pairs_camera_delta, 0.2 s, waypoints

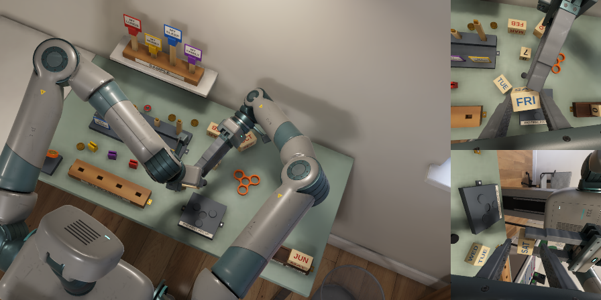R -72 59 1464, -66 75 -4, -18 -20 -96, 60. L -101 89 1457, 19 21 96, 96 16 -22, 51. Base. Camera 2269, 9 -46 -88

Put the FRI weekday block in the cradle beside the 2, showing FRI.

R: position x=-17 y=+18 z=-1 rotation rx=+0.2 ry=-0.4 rz=+0.2 | L: position x=+0 y=+0 z=+0 grip=-10 | base forward=+0 left=+0 turn_left=+0.0
